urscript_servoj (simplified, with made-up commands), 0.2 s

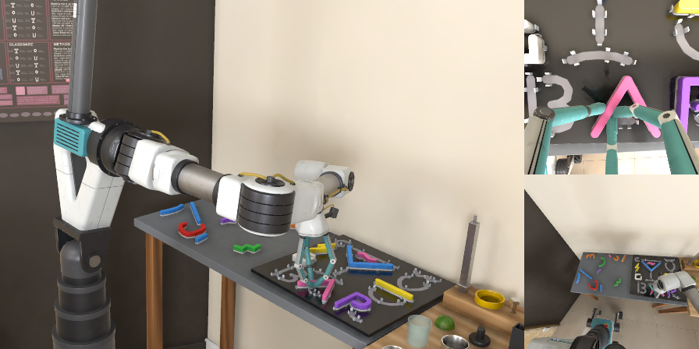R joints 76 93 -78 114 -97 79 -36, 410 -446 31, 9 -5 -99, -52 -85 -1, 5, tips 0 -15 199, 4 4 198, -6 4 197. Torso joints 266. Base. Camera -766 -1399 833, 67 66 -32, 71 -70 5
servoj([1.3349, 1.6216, -1.3566, 1.9915, -1.6925, 1.3753, -0.6305])
rq_move(247)
set_thumb([0.000, -0.015, 0.199])
set_index([0.004, 0.004, 0.198])
set_middle([-0.006, 0.004, 0.197])
set_torso([0.266])
set_base([0.000, 0.000, 0.0000])

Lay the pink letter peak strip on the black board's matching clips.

servoj([1.3313, 1.6218, -1.3600, 1.9900, -1.6941, 1.3686, -0.6317])
rq_move(241)
set_thumb([0.000, 0.008, 0.190])
set_index([-0.002, -0.013, 0.192])
set_middle([-0.002, -0.011, 0.193])
